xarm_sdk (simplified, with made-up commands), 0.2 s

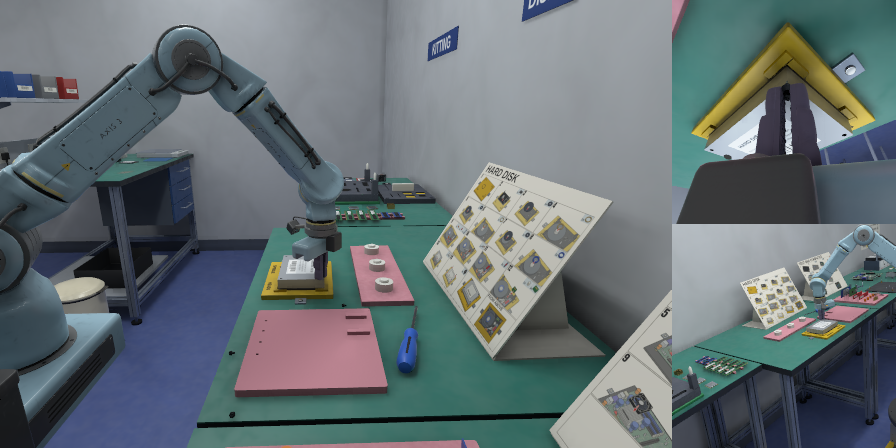R 294 -490 870, 0 0 -100, -84 55 0, 5. Base. Camera -508 -496 1219, 96 -3 -29, -3 -100 0
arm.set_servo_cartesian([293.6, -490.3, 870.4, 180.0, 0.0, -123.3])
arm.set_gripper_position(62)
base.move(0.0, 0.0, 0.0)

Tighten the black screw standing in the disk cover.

arm.set_servo_cartesian([291.9, -488.9, 866.4, 179.5, 0.2, -151.8])
arm.set_gripper_position(2)
